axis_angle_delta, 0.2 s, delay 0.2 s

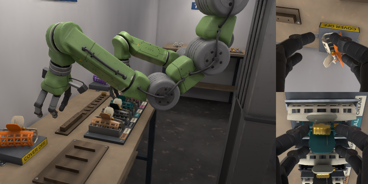R 437 -30 941, 0 0 -100, -100 -1 0, 37, tips 18 -26 147, 18 27 147, -18 29 147, -18 -29 147. L 547 332 1019, 35 -16 -92, 0 98 -17, 20, tips 19 18 147, 18 -18 147, -18 -40 147, -18 41 147. Base. Camera 127 899 1333, 23 -91 -35, -96 -26 4

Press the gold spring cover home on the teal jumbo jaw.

right position: 0.0 0.1 1.5; rotation: -0.11 -0.01 -0.99 0.5; gripper: 3.7; thumb: 0.0 0.0 0.0; index: 0.0 0.0 0.0; middle: 0.0 0.0 0.0; ring: 0.0 0.0 0.0
left position: 0.0 0.0 0.0; gripper: 2.0; thumb: 0.0 0.0 0.0; index: 0.0 0.0 0.0; middle: 0.0 0.0 0.0; ring: 0.0 0.0 0.0
base: 0.0 0.0 0.0
